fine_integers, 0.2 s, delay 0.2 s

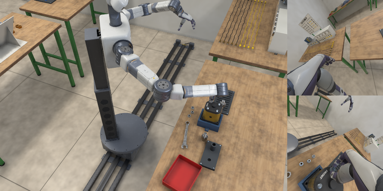R 568 -449 189, 0 0 -100, 27 96 0, 4, tips 15 33 124, 16 60 125, 7 45 63, -10 43 56, -22 42 51. L 591 205 297, 0 0 -100, -100 0 0, 96, tips 15 12 123, 21 -106 124, 4 -106 125, -13 -107 122, -28 -104 102. Base. Camera 10 -1438 1372, 9 68 -73, 99 -17 -3
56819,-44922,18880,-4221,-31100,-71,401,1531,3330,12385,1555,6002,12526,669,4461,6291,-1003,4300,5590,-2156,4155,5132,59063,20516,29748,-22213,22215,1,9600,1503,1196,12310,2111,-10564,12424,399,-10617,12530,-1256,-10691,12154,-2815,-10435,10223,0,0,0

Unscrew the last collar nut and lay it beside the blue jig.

56816,-44922,19819,-4291,-31084,-41,0,1587,4589,11982,1769,4566,12037,665,4466,6288,-1016,4331,5560,-2112,4153,5138,59038,20506,29757,-22215,22216,-3,9600,1500,1195,12310,2112,-10564,12424,399,-10617,12530,-1257,-10691,12154,-2817,-10435,10223,-1,-8,-1
